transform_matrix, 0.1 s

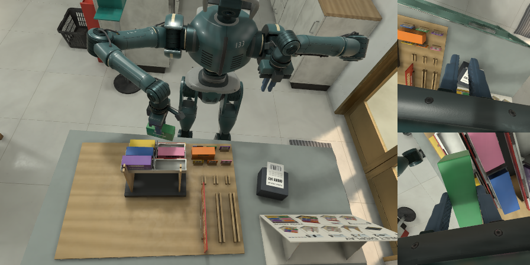R 431 -230 253, -1 0 -100, 98 -21 -1, 38. L 300 168 385, -1 -1 -100, -8 100 -1, 16. Base. Camera 984 -133 1086, -54 5 -84, -3 100 9
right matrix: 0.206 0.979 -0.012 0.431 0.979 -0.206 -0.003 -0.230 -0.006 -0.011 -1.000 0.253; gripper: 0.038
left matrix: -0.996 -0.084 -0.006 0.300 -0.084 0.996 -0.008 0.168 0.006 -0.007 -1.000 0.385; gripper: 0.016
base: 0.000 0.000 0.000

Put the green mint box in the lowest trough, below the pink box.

right matrix: -0.006 1.000 -0.015 0.426 1.000 0.006 0.005 -0.197 0.005 -0.015 -1.000 0.226; gripper: 0.028
left matrix: -0.997 -0.083 -0.005 0.300 -0.083 0.996 -0.008 0.168 0.006 -0.008 -1.000 0.385
